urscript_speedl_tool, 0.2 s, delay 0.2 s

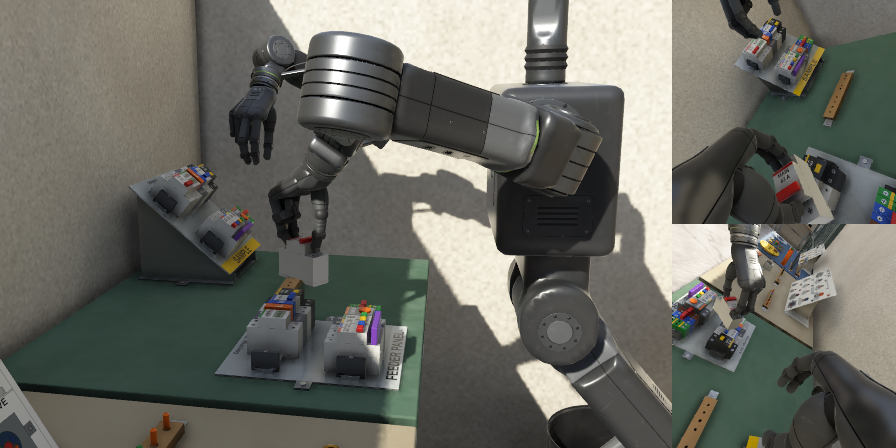R -152 173 1307, 0 100 0, -33 0 -94, 52, tips 15 13 124, 24 80 125, 6 81 125, -10 40 66, -22 39 59. L -52 277 1046, 0 100 1, 72 1 -70, 40, tips 15 -19 124, 24 -74 125, 6 -74 125, -10 -43 56, -22 -42 51. Base. Camera 458, 0 23 97, 100 -1 0

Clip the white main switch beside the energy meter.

speedl(in_tool([0.001, 0.003, -0.001, 0.00, 0.00, 0.00]), a=5) # right
rq_move(116) # right
set_thumb([0.000, 0.000, 0.000]) # right
set_index([0.000, 0.000, 0.000]) # right
set_middle([0.000, 0.000, 0.000]) # right
set_ring([0.000, 0.000, 0.000]) # right
set_little([0.000, 0.000, 0.000]) # right
speedl(in_tool([-0.190, 0.005, 0.029, 0.02, 0.00, -1.04]), a=5) # left
rq_move(189) # left
set_thumb([0.000, 0.000, 0.000]) # left
set_index([0.000, 0.000, 0.000]) # left
set_middle([0.000, 0.000, 0.000]) # left
set_ring([0.000, 0.000, 0.000]) # left
set_little([0.000, 0.000, 0.000]) # left
set_base([0.000, 0.000, 0.00])
